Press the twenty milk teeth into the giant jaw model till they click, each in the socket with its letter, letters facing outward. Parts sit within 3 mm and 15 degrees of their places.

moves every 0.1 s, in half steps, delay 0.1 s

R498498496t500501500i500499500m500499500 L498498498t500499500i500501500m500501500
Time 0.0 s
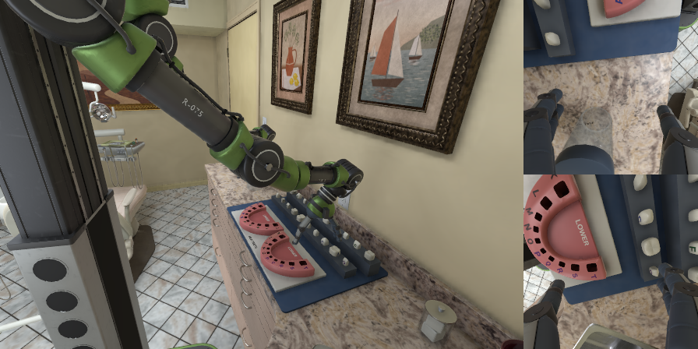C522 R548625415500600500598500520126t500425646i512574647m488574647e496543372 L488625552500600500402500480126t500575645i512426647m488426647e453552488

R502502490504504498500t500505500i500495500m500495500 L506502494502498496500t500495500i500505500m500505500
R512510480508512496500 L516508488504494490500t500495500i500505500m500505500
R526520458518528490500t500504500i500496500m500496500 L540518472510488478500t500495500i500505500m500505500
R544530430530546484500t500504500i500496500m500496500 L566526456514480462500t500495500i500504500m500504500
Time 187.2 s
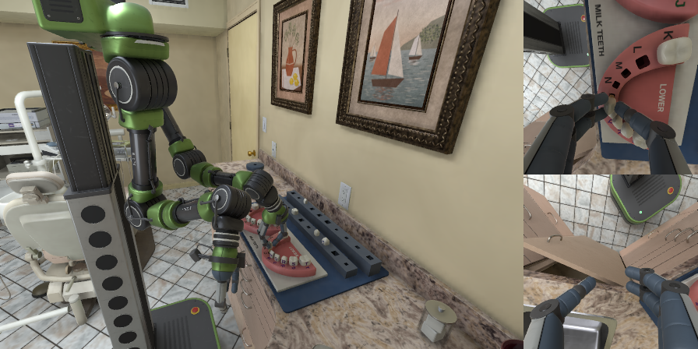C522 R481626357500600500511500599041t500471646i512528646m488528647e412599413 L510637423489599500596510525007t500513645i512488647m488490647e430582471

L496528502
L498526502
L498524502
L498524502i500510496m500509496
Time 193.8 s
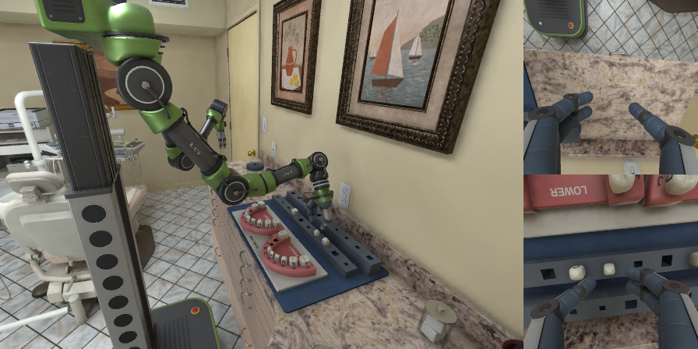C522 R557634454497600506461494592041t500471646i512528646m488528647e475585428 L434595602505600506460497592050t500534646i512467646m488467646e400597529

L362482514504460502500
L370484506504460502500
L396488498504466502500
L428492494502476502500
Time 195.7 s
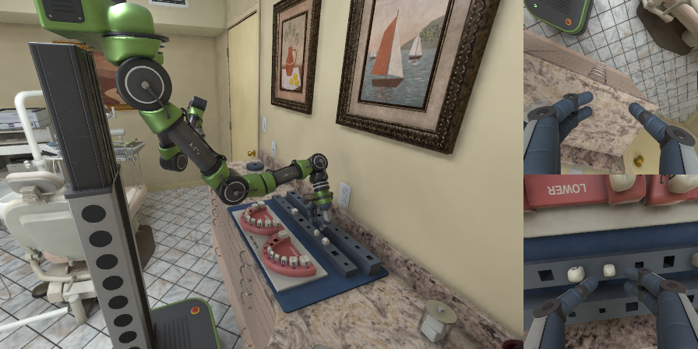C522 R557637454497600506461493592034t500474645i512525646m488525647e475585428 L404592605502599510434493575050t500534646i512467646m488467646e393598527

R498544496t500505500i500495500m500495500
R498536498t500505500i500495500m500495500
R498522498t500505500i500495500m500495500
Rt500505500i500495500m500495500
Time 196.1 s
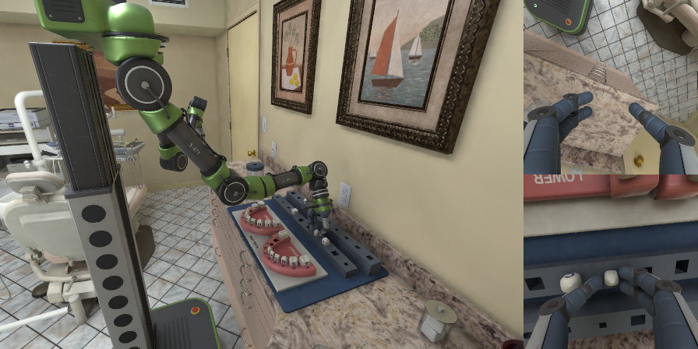C522 R558644454497600507461493592022t500480645i512519646m488519647e475585427 L404592604502599510434493575050t500534646i512467646m488467646e393598527

Rt500505500i500495500m500495500
R498500498t500505500i500495500m500495500
Rt500500499i500495500m500499500
Rt500504498i500498499m500497498
Rt500510496i500494497m500492497
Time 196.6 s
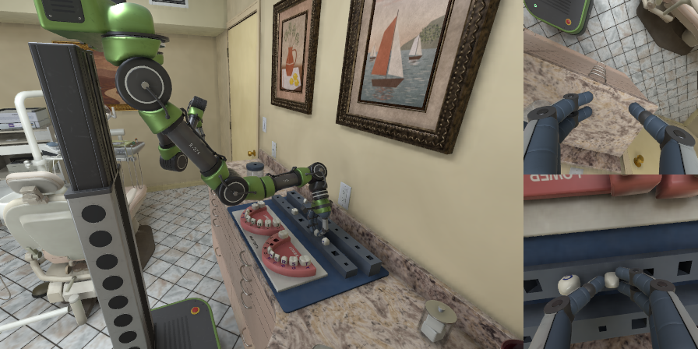C522 R557645454497600507461493592015t500483646i512514647m488516647e475585427 L404592605502599510434493575050t500534646i512467646m488467646e393598527

R500498498t500514494i500492496m500490496
R500484498t500511496i500493497m500492497
R500468498500502500500m500491497
R494456496504508496500
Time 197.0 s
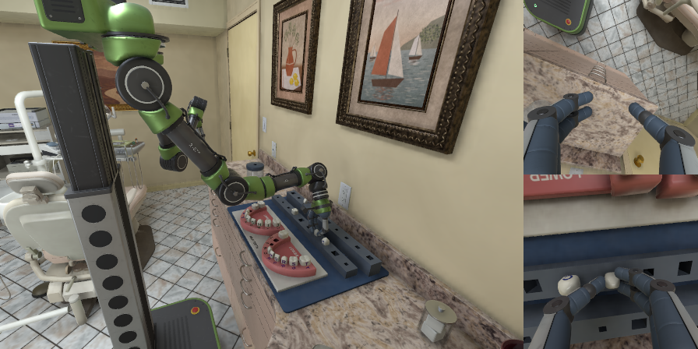C522 R558644454497600507461493592012t500486645i512514646m488515646e475585427 L404592604502599510434493575050t500534646i512467646m488467646e393598527

R488454494510518490500
R478462488522534480500i500493497
R470470484532550470500t500511496i500492497m500490496
R462478482540564466500
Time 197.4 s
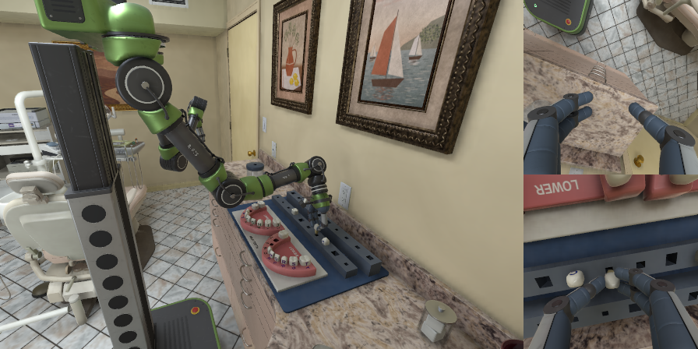C522 R556637453506599514472488595012t500485645i512514646m488515646e468589423 L404592605502599510434493575050t500534646i512467646m488467646e393598527

R458482482542572464500
R458486482544576466500
R458488482544578468500t500512495m500489496
R460490484544578470500i500491497
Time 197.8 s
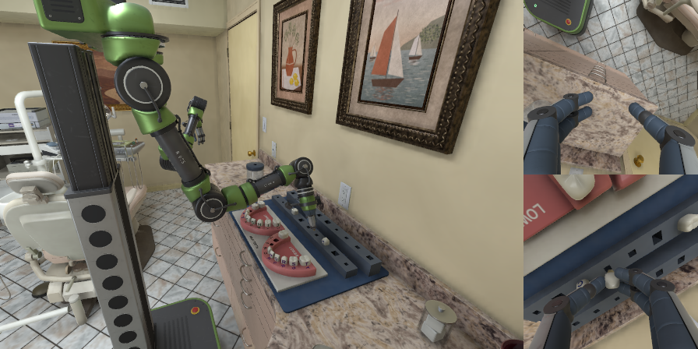C522 R551634451531591528503470595012t500486645i512514646m488515646e457595417 L404592604502599510434493575050t500534646i512467646m488467646e393598527

R460492484544578472500
R460492486544580476500
R460492486544582478500t500513495m500488496
R460492486544582482500
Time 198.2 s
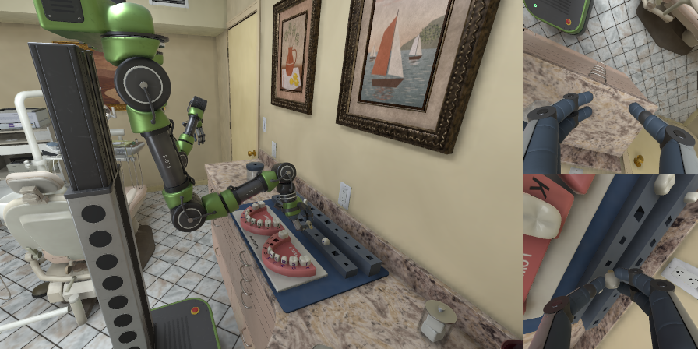C522 R545632449559576528536444575012t500486645i512513646m488515646e442599411 L404592604502599510434493575050t500534646i512467646m488467646e393598528

R462494486544582484500
R462494486546582486500i500490496
R462494488546582490500
R462494488546584492500
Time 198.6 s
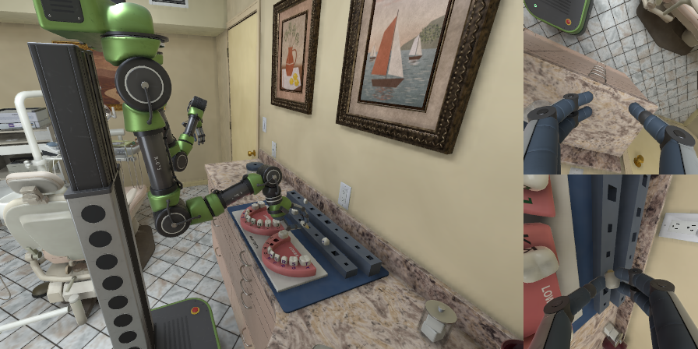C522 R539631446576563513556425535011t500486645i512514646m488515646e431601406 L404592604502599510434493575050t500534646i512467646m488467646e393598528

R464494488546584496500
R464494488546584500500
R464492488546582502500
R464492486546582506500
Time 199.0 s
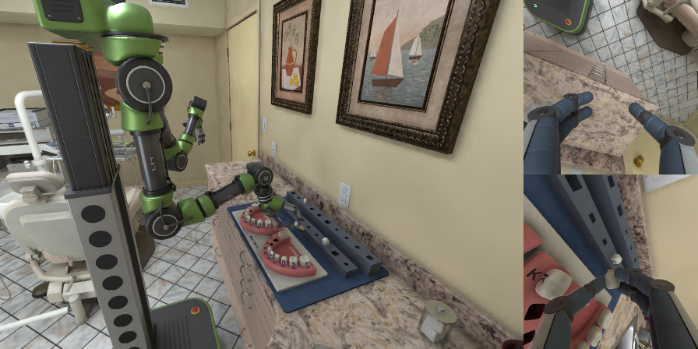C522 R532630444579561488558421479011t500486645i512513646m488515646e426601403 L404592604502599510434493575050t500534646i512467646m488467646e393598528

R466492486546582508500
R466492486546582510500
R466492486546582514500
R466494486546582518500
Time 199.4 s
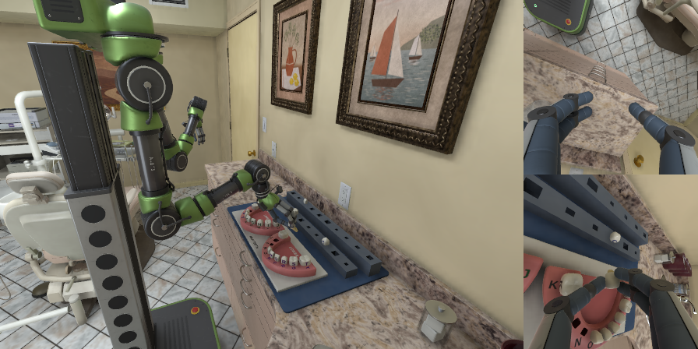C522 R527629442568568473544433440011t500486645i512513646m488515646e426601403 L404592605502599510434493575050t500534646i512467646m488467646e393598528

R468492484546580520500
R468494484546580522500
R468492482548578526500
R468494482548576528500
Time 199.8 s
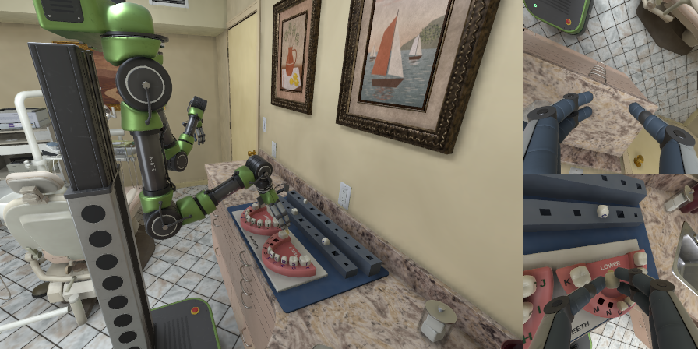C522 R521628440544583466514456411011t500486645i512513646m488515646e427601403 L404592605502599510434493575050t500534646i512467646m488467646e393598528

R468494482548574532500
R470496482546572534500
R472496482544568534500
R476500486534554528500
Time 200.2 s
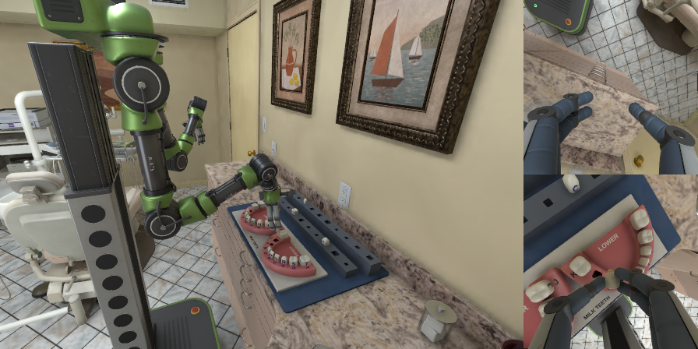C522 R515627437512597481474484405011t500486645i512513646m488515646e427601404 L404592604502599510434493575050t500534646i512467646m488467646e393598528

R482502488524538520500
R488502492514520512500
R494500496m500487495
hold
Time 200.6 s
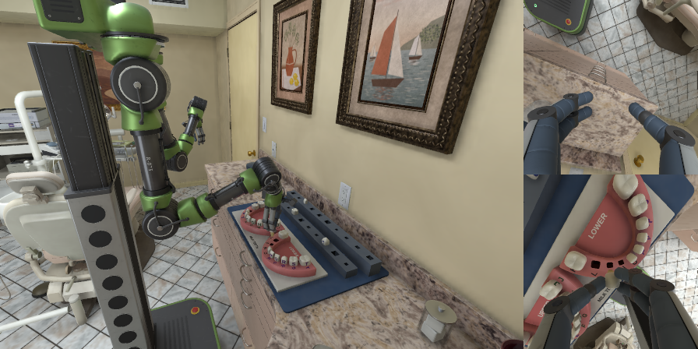C522 R512628436498600493456493411011t500486645i512513646m488515646e427601404 L404592604502599510434493575050t500534646i512467646m488467646e393598528

hold
hold
R498512498498498500500
R498524498498494500500
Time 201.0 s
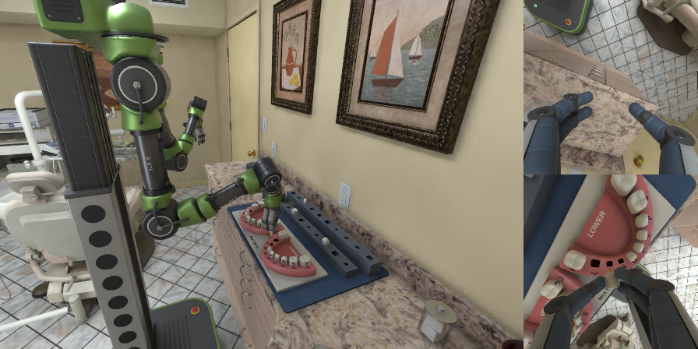C522 R512628436497600494455493411011t500486645i512513646m488515646e427601404 L404592604502599510434493575050t500534646i512467646m488467646e393598528

R498540498496490502500
R500546500496488502500
R500548500
R500542500498496500500
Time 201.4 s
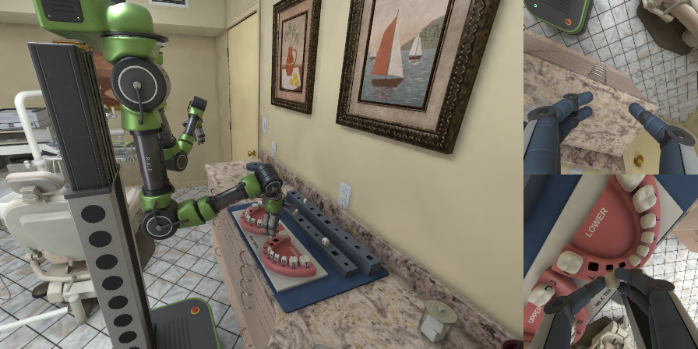C522 R512634436496600492460491409011t500486645i512513646m488515646e426601404 L404592604502599510434493575050t500534646i512467646m488467646e393598528

R498538498
R498534498
R498530496
R498528498
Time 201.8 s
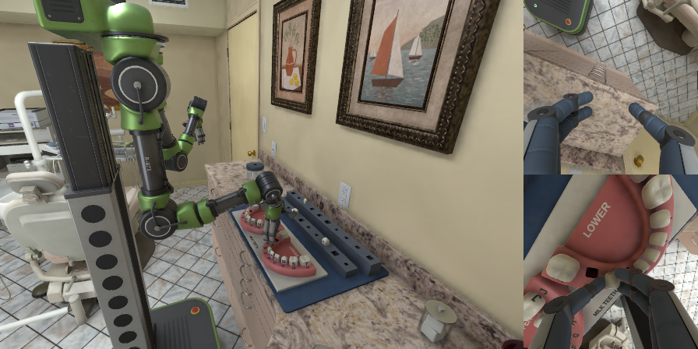C522 R512642436496599491461490409011t500486645i512513646m488515646e425601403 L404592604502599510434493575050t500534646i512467646m488467646e393598528

R498524498
R498524498
hold
Rt500513495m500488496
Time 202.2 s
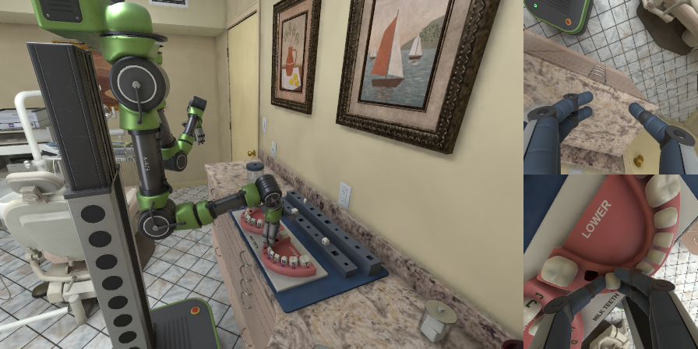C522 R512643436497600491460490409011t500487644i512513646m488515646e425600403 L404592604502599510434493575050t500534646i512467646m488467646e393598527

hold
hold
R496512498t500506498i500495499m500493499
R496506498t500499500i500499500m500499500
R496502498t500498500i500501500m500501500
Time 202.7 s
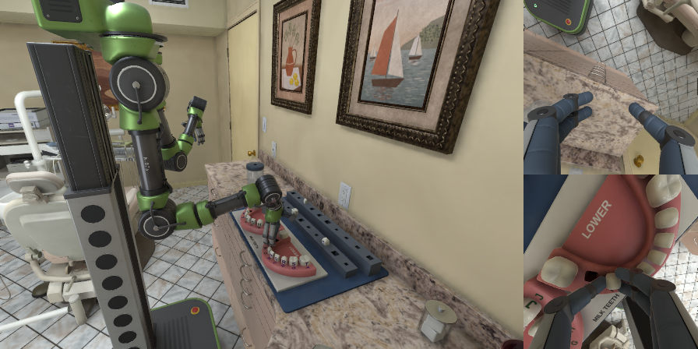C522 R512643436497600491460490409011t500487644i512514646m488516646e425601403 L404592604502599510434493575050t500534646i512467646m488467646e393598527

R496498498t500497500i500502500m500502500
R496484498t500497500i500503500m500504500
R498470500500498500500t500491501i500509500m500508500
R506454514498486498500t500490501i500511500m500508500
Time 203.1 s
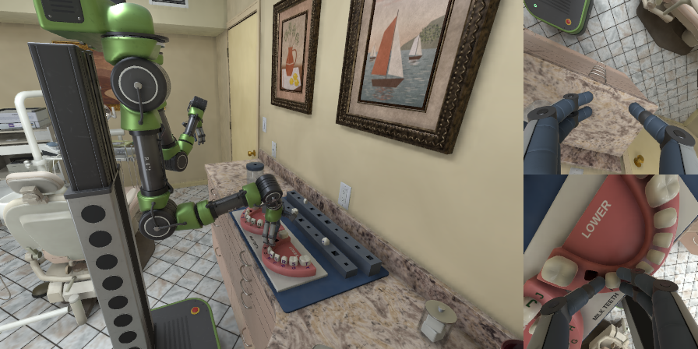C522 R512641436496599491461490409021t500482644i512519646m488521646e425601403 L404592605502599510434493575050t500534646i512467646m488467646e393598528

R518446534496470494500t500492501
R532450560496446490500i500504501
R546458582494428488500t500498501
R552468596494416486500
